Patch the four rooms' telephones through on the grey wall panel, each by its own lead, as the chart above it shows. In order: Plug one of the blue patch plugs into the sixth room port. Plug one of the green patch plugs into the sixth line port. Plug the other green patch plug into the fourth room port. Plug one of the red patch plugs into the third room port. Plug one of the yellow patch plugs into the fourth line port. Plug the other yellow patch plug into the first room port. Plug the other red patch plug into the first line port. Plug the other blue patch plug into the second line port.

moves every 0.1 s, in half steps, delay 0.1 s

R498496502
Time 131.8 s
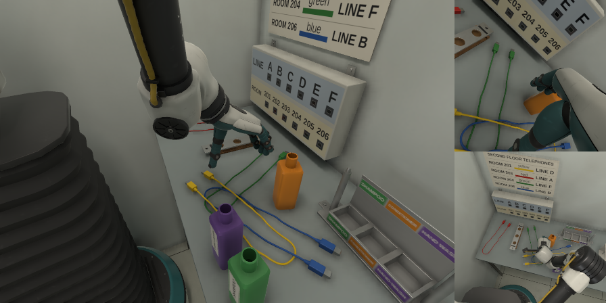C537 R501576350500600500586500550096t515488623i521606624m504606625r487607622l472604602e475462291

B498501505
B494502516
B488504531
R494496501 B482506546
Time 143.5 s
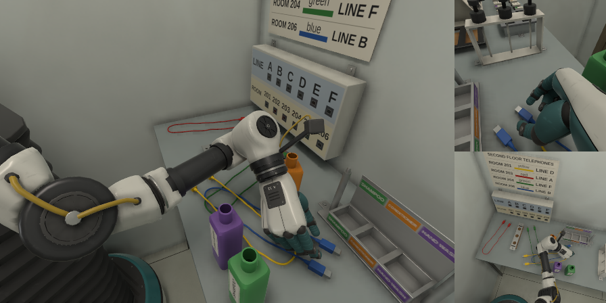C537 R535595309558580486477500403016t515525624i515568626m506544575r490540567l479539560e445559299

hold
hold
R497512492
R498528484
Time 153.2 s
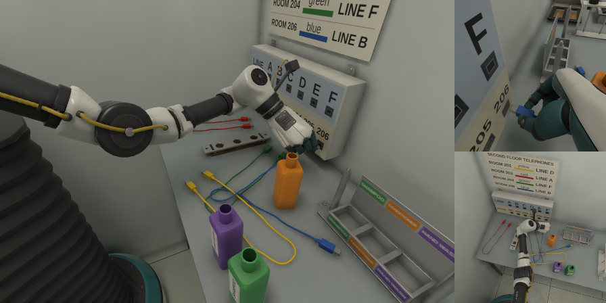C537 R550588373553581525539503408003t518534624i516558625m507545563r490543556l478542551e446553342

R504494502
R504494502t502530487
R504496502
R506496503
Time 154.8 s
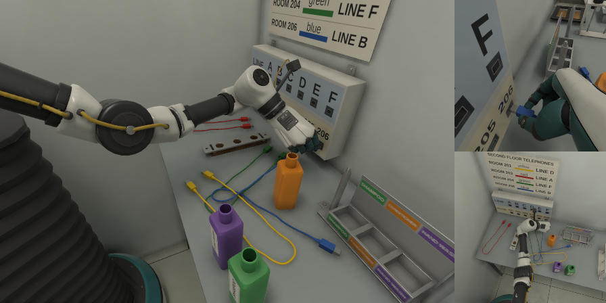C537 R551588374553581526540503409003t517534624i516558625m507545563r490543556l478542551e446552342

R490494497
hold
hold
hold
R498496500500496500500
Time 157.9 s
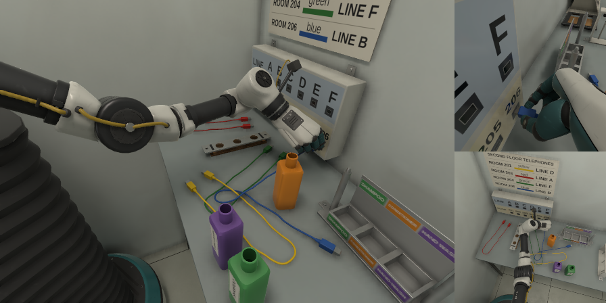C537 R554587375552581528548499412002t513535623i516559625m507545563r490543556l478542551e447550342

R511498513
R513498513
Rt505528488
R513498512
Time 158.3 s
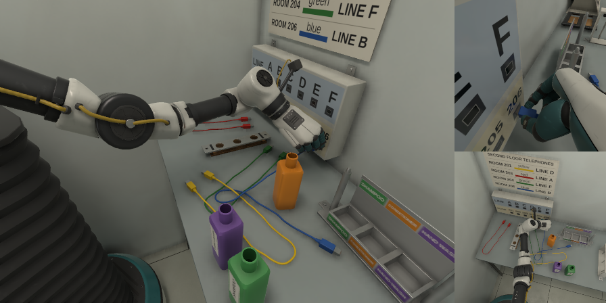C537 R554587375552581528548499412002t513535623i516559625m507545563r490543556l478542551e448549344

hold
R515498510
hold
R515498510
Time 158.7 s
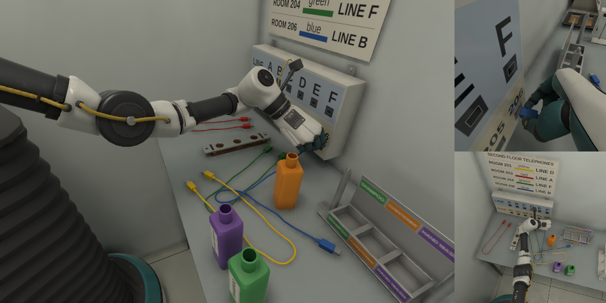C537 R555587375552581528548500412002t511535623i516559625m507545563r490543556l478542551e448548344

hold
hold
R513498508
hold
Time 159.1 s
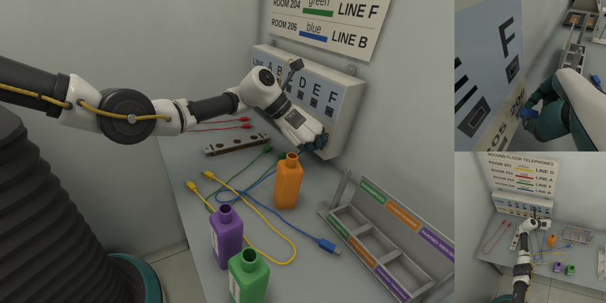C537 R555587376552581528548500412003t510534623i516559625m507545563r490543556l478542551e449547345

hold
hold
R498500502
R492500499t506522492i504477490
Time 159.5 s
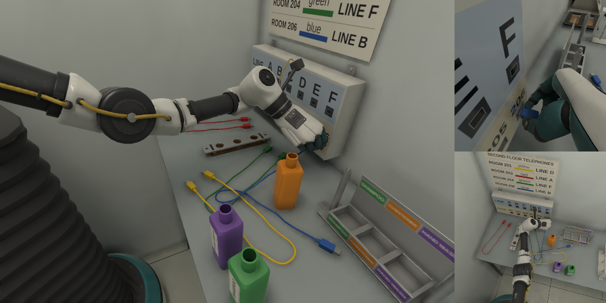C537 R555587375552581528548500412003t511534623i516559625m507545563r490543556l478542551e449548344

Rt501508498i501492498
Rt498499500i499501500
R498496502t498497500i499503500
Rt499496499i499504499
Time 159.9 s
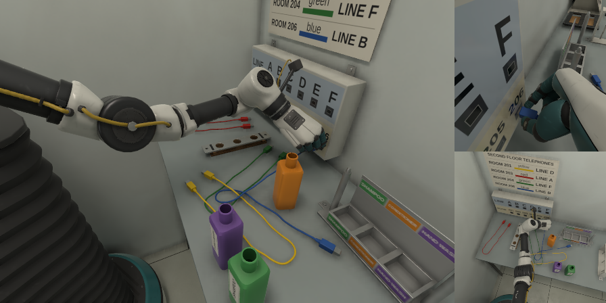C537 R555587375552580529549500413006t511532624i516561626m507545563r490543556l478542551e448550343

hold
hold
Rt501499501i499502500m500499504r500498503l500498503
Rt503499501r500497504l500499503
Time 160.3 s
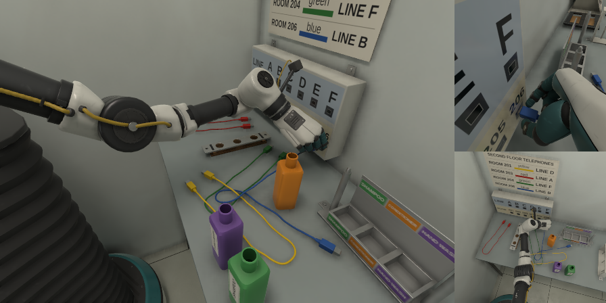C537 R555588376552580529549500413010t510529623i515564625m507545563r490543556l478542551e448550343

Rt504500501m500499508r500498506l501498506
Rt503500501l500500504
Rr500500503l500500503
Rm500500502r500500502l500500502
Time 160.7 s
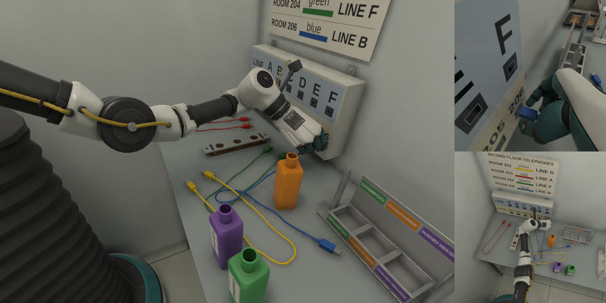C537 R555588375552580529549500413011t514529624i515565625m507543571r490541563l478540557e448550343

Rt501500500m499500502r500500502
R496496500500504500500r500500502
R492494499500510500500m500500502r500500502l500500501
R488494499500516500500r500500502
R486496498500522500500
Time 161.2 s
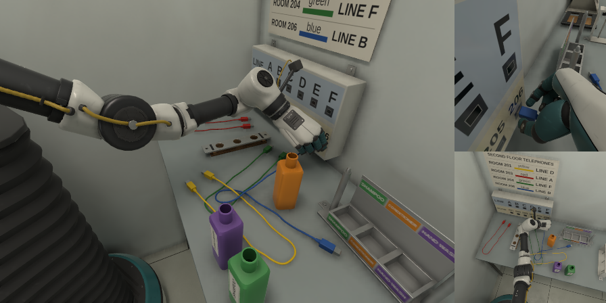C537 R554588375553581527546500411010t515529624i515565625m506543573r490540565l478540558e448550344

R486496498500524500500l501499501
R488494501500520500500
R490494499500512500500
hold
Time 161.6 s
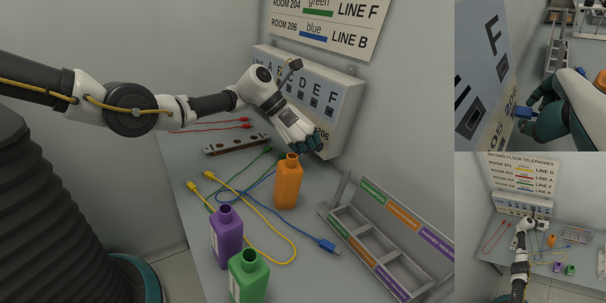C537 R552587375556581518531500405011t515529624i515565625m507543574r490540566l479539559e448545349

hold
hold
Rt500505500i500496500
hold
Ri500495500
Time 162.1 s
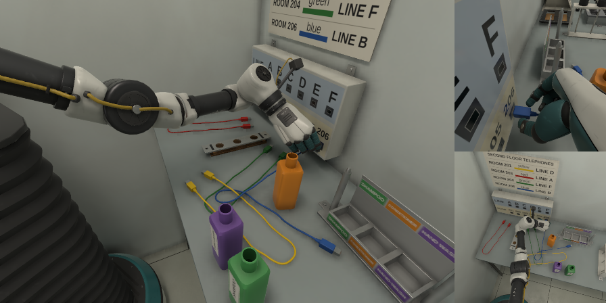C537 R552587375557581517530500405008t515531624i515564625m507543574r490540566l479539560e448545350

Rt500504500i501495500
Rt500504500i500500499
Rt501506498i501493498
Rt502517493i503482493m500500498r500500497l500500498
Rt503527488i505472488m500500497
Rt503528487i505471486m500500497l501500497
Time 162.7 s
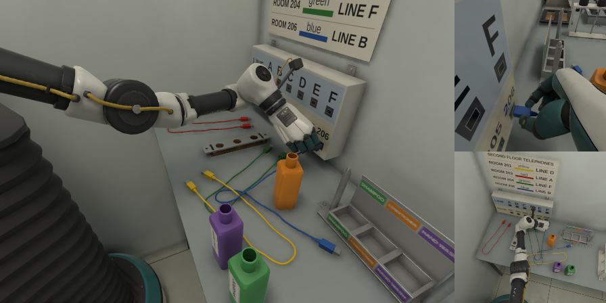C537 R552587375556581517530500405002t515535624i516561625m507543573r490540565l479539559e448545350

Rm500500497r500500497
Rm500500497l501501497
Ri504471486m500500497r500500497
Rm500500497r500500497l500500498
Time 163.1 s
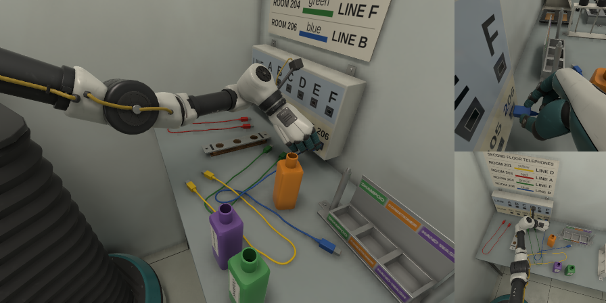C537 R552588375556581517530500405001t515536623i517560625m507543569r490540562l479540555e448545350

Rm500500497l500500498
Rt504527488m500500497r500501497l500500498
hold
R500496500i505472487m500501498l500501498
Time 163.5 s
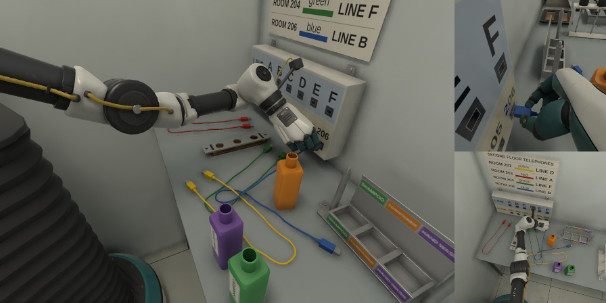C537 R552587375557581517530500405001t515536624i516560625m507543565r491541558l479540553e448545350

R506496501m500501498r499501498
R510496501500500500500
R512496501
R514496502
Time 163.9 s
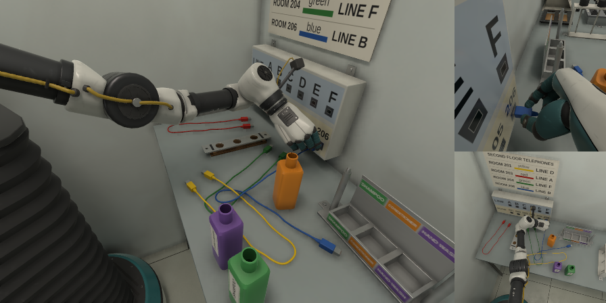C537 R553587375556581517530500404002t513536623i516560625m507544563r490542556l479541551e449543351

R514496502t507527488m500501499r500502499l500501500
R514496502
R512498503t507527488
R514498504
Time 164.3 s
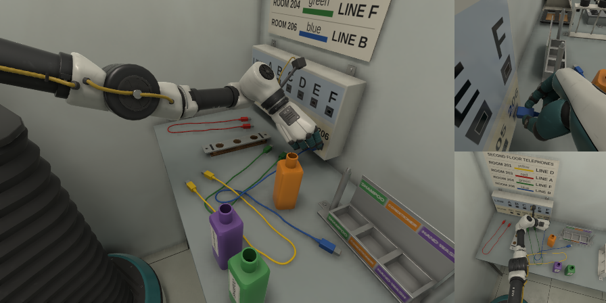C537 R554587375556581517529500404001t510536623i516560625m507545562r490543556l478542551e450539353

R513498506
hold
hold
hold
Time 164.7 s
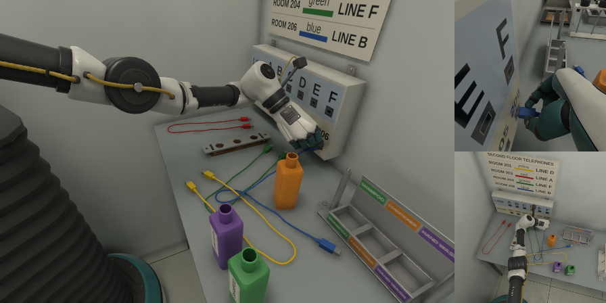C537 R554587376556581517529500404001t508537622i516561625m507545562r490543556l478542551e451537354

R511500505
R513500508
hold
R511500509
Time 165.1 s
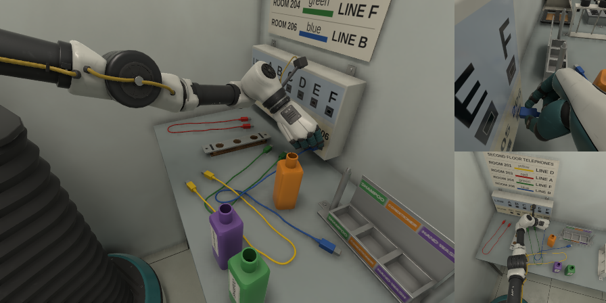C537 R555587376556581517529500404000t507538622i516561625m507545562r490543556l478542551e452535355

R511500509
R511498509
R509498507
R511498505
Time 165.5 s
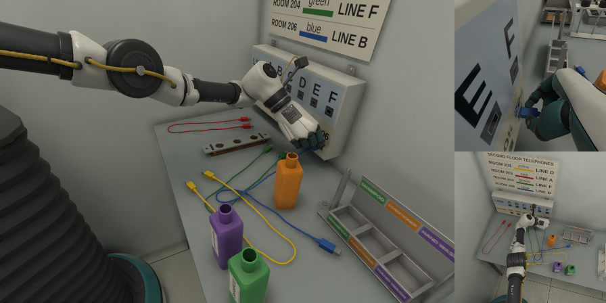C537 R555587376556581516529500404000t506538622i516561625m507545562r490543556l478542551e453530357

R512498503
hold
hold
R502500500500500498500
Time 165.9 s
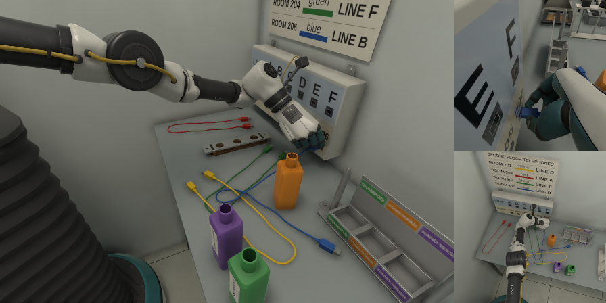C537 R555587376556581516529500404000t505538622i516561625m507545562r490543556l478542551e454528358

R498500500500498498500
R494500497
R490498497
R492498497
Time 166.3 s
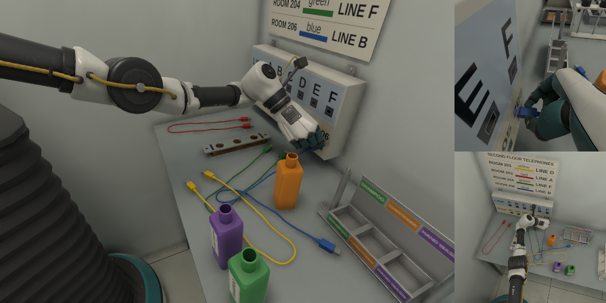C537 R555587376556581517529500404000t508538622i517561625m507545562r490543556l478542551e451537354

hold
Rt508526489
R494498497
hold
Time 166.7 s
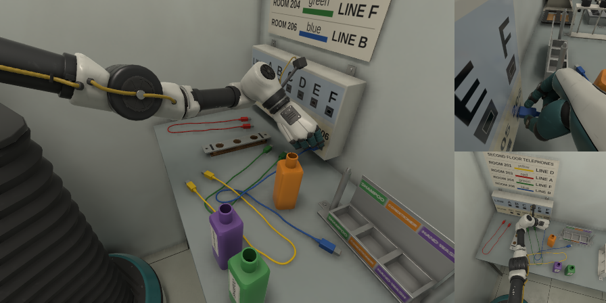C537 R555587376556581517530500404001t508537622i517561625m507545562r490543556l478542551e450540353

hold
hold
Rt504514495i501485494
Rt500501500i500500501
Rt500498500i500502500
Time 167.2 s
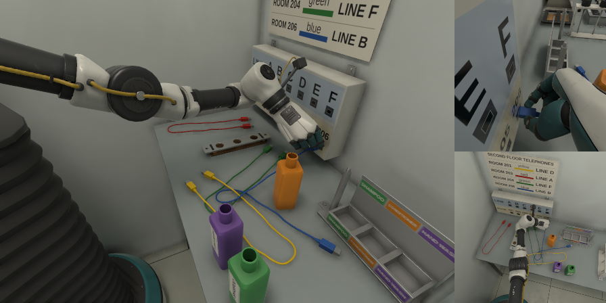C537 R554587376556581517530500405002t508537623i516561625m507545562r490543556l478542551e450540353

Rt500496500i500504500
Rt502490500i500508499m500499503r500499502l500499501
Rt505489501i499509500m500498507r500496504l500500503
Rt506492501i499504500m500498508r500499505l500499504
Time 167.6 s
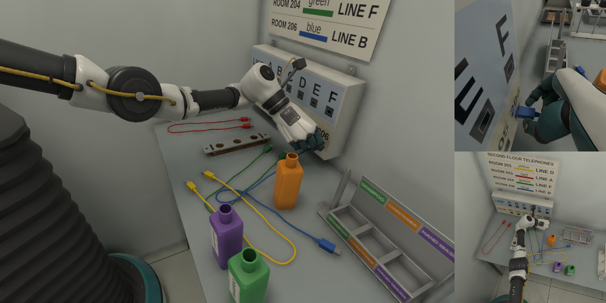C537 R554588376556581517530499405011t509530623i516567625m507545564r490543557l478541552e450540352

Rm499499507r500499503
R490486497t502500501m499500505r500500506l501498505
R479472494498502500500m500500502
R465462490498500500500t501500500m500500502r500499505
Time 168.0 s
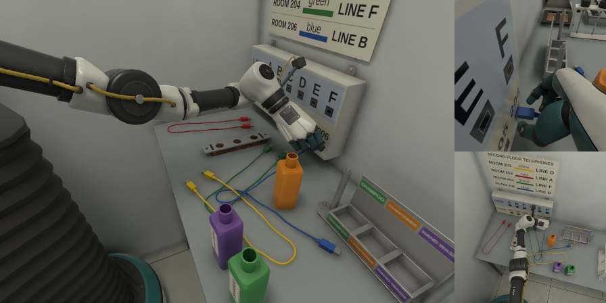C537 R553585375556581516529499404017t514524624i515569625m506543572r490540564l479539558e449543351

R453458493498494502500t501500500r500500502l500500502
R444460494498490504500
R445470504500482504500m500501501
R450486514502472504500
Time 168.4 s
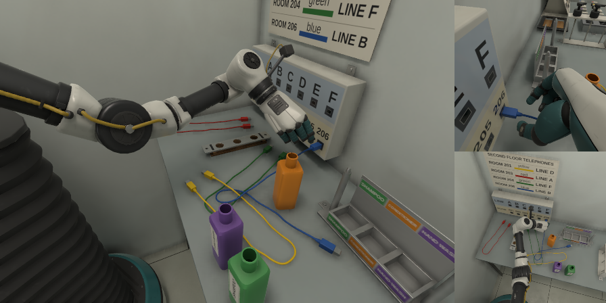C537 R544579374554582518534498406017t515524624i515569625m506543573r490540566l478539560e445552345

R457500521502466502500
R461506524502462500500
R465514526500462498500
R467520528500464496500
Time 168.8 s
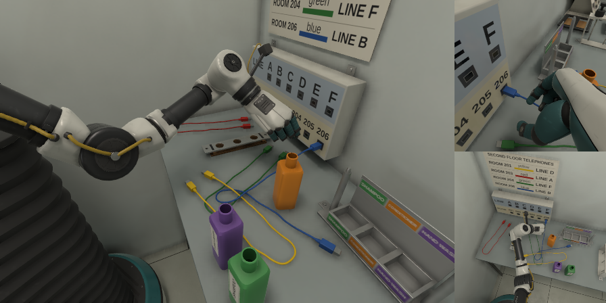C537 R535580379547582532557500418017t515524624i515569625m506544574r490540566l478539560e439561336

R473538527500468498500
R481556524500474500500
R492558517500484500500
R501546510502492500500
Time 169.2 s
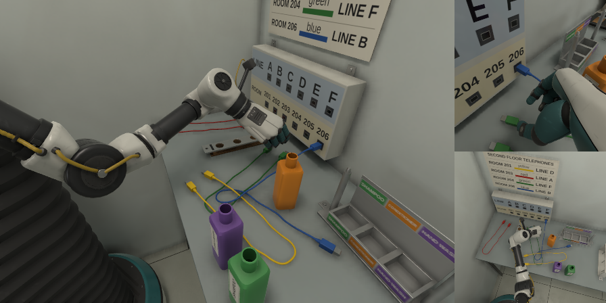C537 R530591385539582541573499432017t515524624i515569625m506544574r490540566l478539560e432567331

R502524504
R500506502
hold
hold
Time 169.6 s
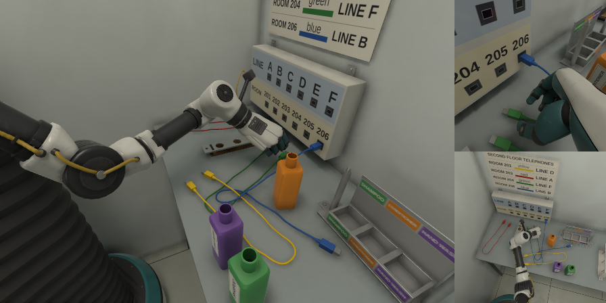C537 R531595386539582542574500433017t515524624i515569625m506544574r490540566l478539560e432567331

hold
R506506503
R513518506
R521528508
R525530509
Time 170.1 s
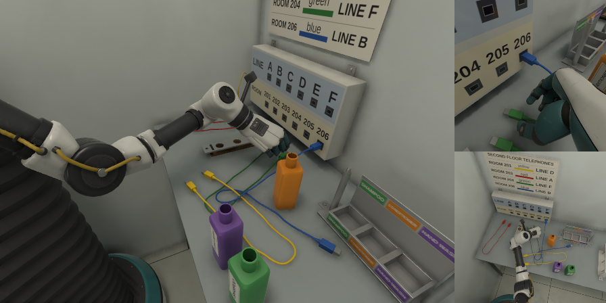C537 R532597387539582542574500433017t515524624i515569625m506544574r490540566l478539560e433566332

R521526508
R513518506
R506506503
hold
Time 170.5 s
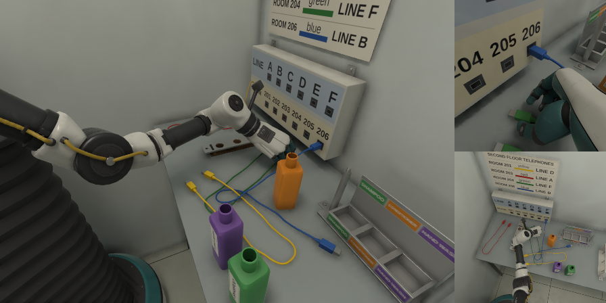C537 R537603389539582542574500433017t515524624i515569625m506544574r490540566l478539560e435563337

hold
hold
hold
R498500500
R498504500
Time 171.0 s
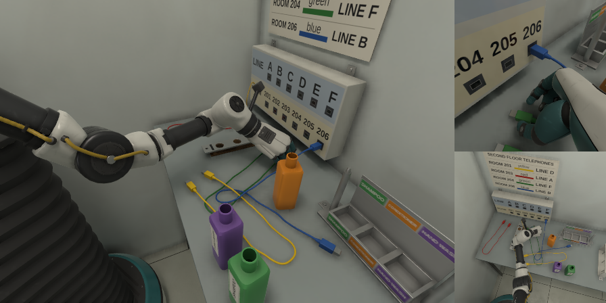C537 R538603389539582542574500433017t515524624i515569625m506544574r490540566l478539560e435563337

R498506500502498502500
R498506500
R498506500500500500500
R498506500
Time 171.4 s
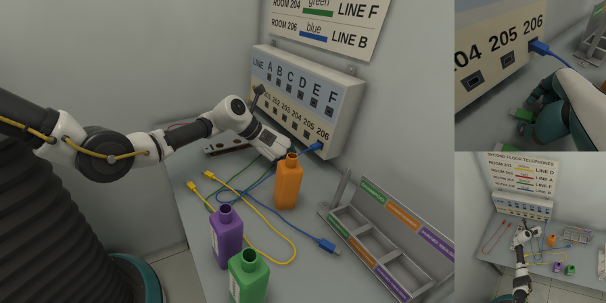C537 R538606389537582543575501433017t515524624i515569625m506544574r490540566l478539560e436563337

R498504500
hold
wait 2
R496496500t500505500i499495500
hold
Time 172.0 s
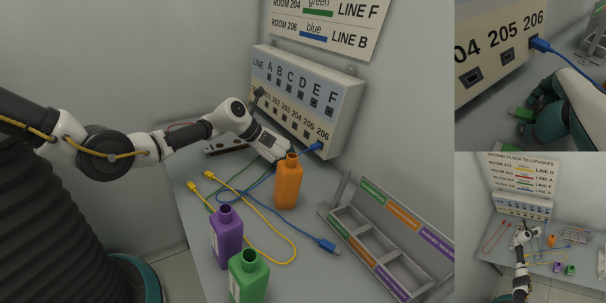C537 R538607389538582543574501433017t515524624i515569625m506544574r490540566l478539560e436563337

Rt500505500i500495500
Rt500504500i501494500
Rt500504500i501495500
Rt500504500i500495500
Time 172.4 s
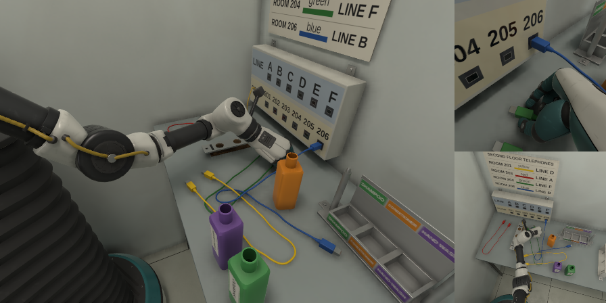C537 R538607389538582543574501433008t515530624i516562626m506544574r490540566l478539560e436563337

Rt500504500i500495500
Rt500504499i500495499
Rt502516495i503484494m500500498r500500498l501500498
Rt503527489i505474487m500500497r500500497
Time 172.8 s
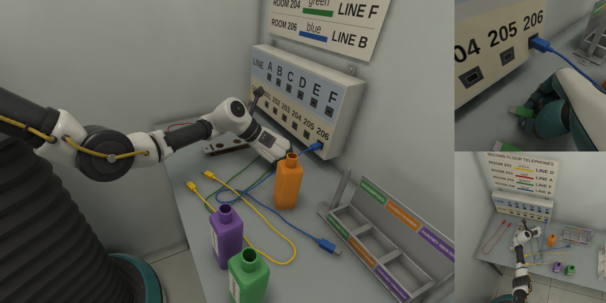C537 R538607389538582543574501433005t515532625i515560626m506544574r490540566l478539560e436563337

Rt504530486i506472485m500500497l501500497
Rt503531486i505471485m500500497r500500497
Rm500500497r500500497l501500498
Rm500500497l500500498
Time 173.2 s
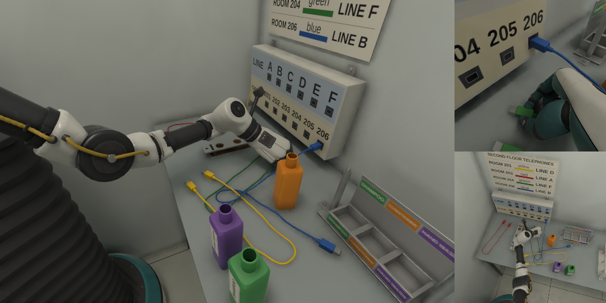C537 R538607389538582543574501433002t515534624i516558625m506544570r490540562l479540557e436563337

Rt504530487m500500497r500500497l500500498
hold
R496494500t506530487m500500497r500501497l500501498
R490482497
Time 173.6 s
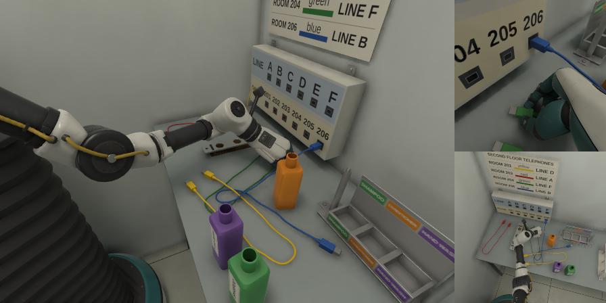C537 R538607389538582543574501433002t513534624i517558625m507544567r490540560l479540554e436563337

R483464494500502498500
R475446489498506500500m500500497r500501498l500501498
R472432485498508500500
R478418481500514500500
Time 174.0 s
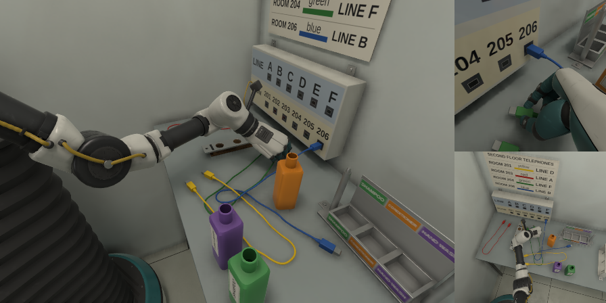C537 R535601388539582542573500432002t514534624i517558625m507544565r490541558l479541553e434565335

R487412474500520502500t507530487m500501499r499501499
R498408468500526502500
R506406460500532502500
R513410457500534502500
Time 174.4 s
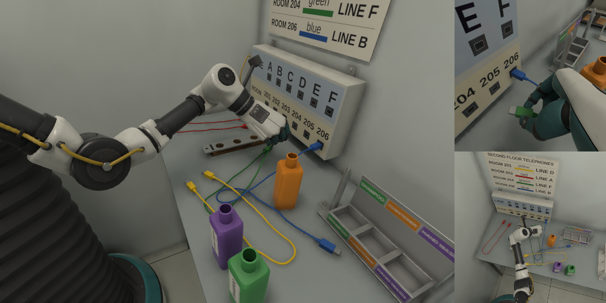C537 R533582381545582535561501421003t515534624i517558625m507545562r490542556l478541551e437563335

R517416456498536502500
R525426461498534500500
R536436468498530498500
R544458485500520498500
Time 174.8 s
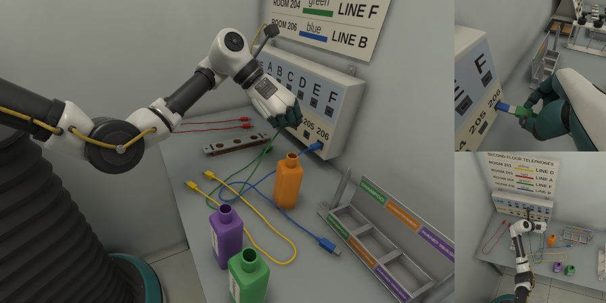C537 R537567373550583524543501410003t515534624i517558625m507545562r490542556l478541551e443557338

R546478501
R539492510
R531496512502500500500
R515498508
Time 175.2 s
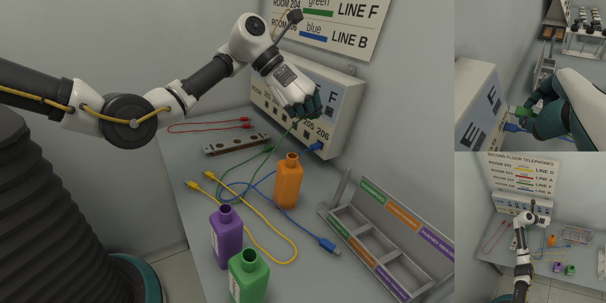C537 R547562372553583520534500406003t515534624i517558625m507545562r490542556l478541551e449548344

hold
hold
hold
hold
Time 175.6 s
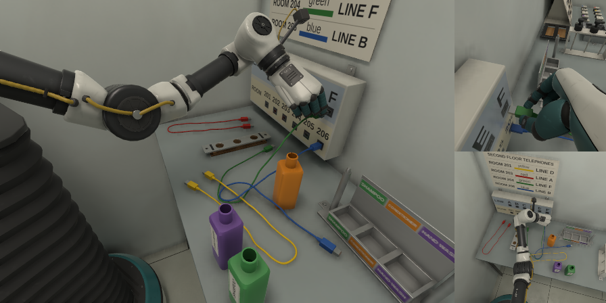C537 R549562373553583520534501406003t515534624i517558625m507545562r490542556l478541551e450546345

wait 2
R498496500502500500500
R502496502506500503500
R506496503506500503500
R506496503504500500500
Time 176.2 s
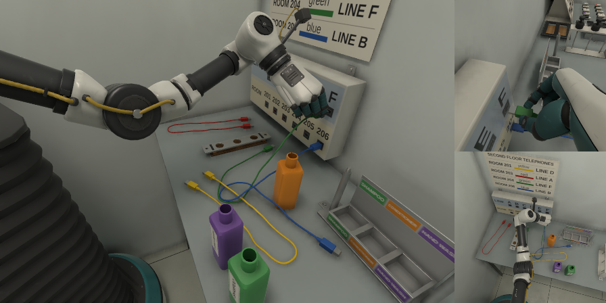C537 R550563374552583523534504406003t515534624i517558625m507545562r490542556l478541551e450546345

R504496502
R504494502
R504494502
R504496502t507531486i505472486r500501500
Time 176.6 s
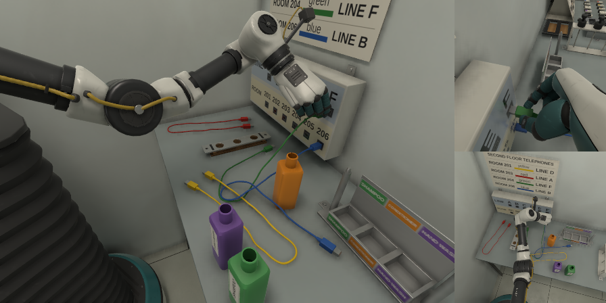C537 R551563374552582523534505406003t515534624i517558625m507545562r490542556l478541551e451543346

R506496505
R506498505
R507496505
R508496503
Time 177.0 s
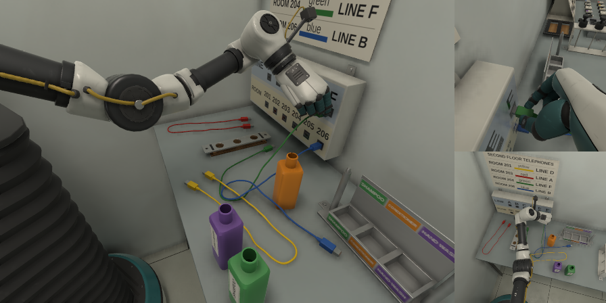C537 R552563375552583523534505406003t515534624i516558625m507545562r490543556l478541551e452542347

R508496503
R496498500500500500500
hold
hold
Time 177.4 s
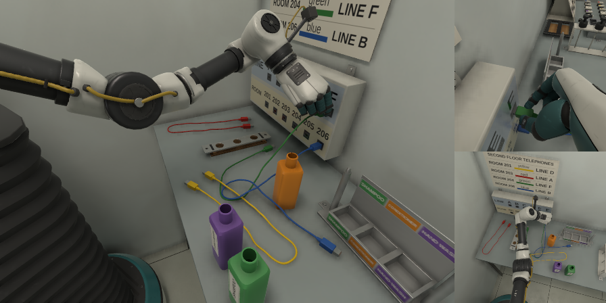C537 R553563375551583523534505406003t515534624i516558625m507545562r490543556l478541551e452542347

hold
hold
hold
R502496502
R506496505
